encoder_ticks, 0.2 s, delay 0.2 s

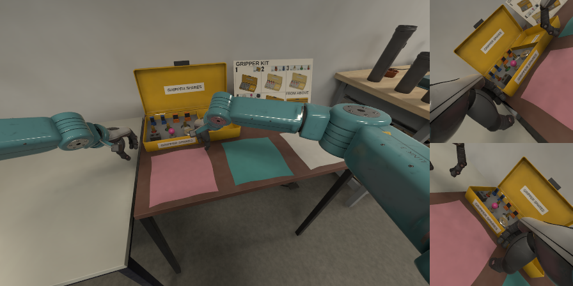R joints 92 27 -88 85 54 -63 54, 631 -95 88, 0 0 -100, 98 20 0, 35, tips 15 22 124, 21 71 126, 4 72 125. L joints 113 33 -123 86 67 -31 54, 653 166 87, 9 -4 -99, -94 31 -10, 36, tips 15 -21 124, 21 -72 125, 4 -72 125. Torso joints 255. Base. Head -14 41. Camera 171 -21 498, 73 -19 -66, -25 -97 0
3097,2356,1044,3016,2665,1327,2662,35,15,22,124,21,71,126,4,72,125,3334,2429,647,3024,2816,1692,2661,36,15,-21,124,21,-72,125,4,-72,125,255,0,0,2048,1885,2518

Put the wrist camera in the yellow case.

3053,2289,1034,2847,2665,1426,2587,35,15,22,124,21,72,126,4,72,125,3269,2266,662,2879,2846,1615,2733,35,15,-22,124,21,-72,125,4,-72,125,256,0,0,2048,1883,2518
